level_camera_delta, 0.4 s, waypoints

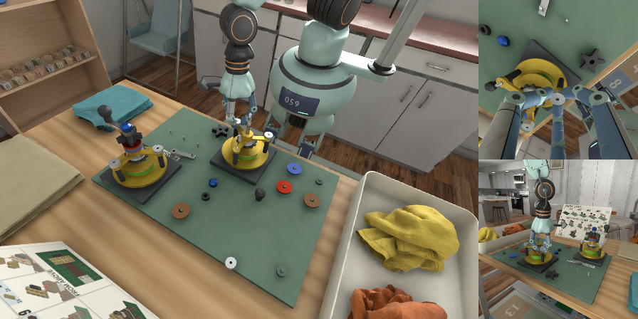R 26 436 536, 6 99 -11, 36 8 93, 18, tips 0 -17 145, 14 7 144, -15 8 145. Base. Camera 553, 6 75 66, 100 -8 0

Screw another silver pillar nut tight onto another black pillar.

R500499499504578491486t500513493i485493492m516489490 B500500500
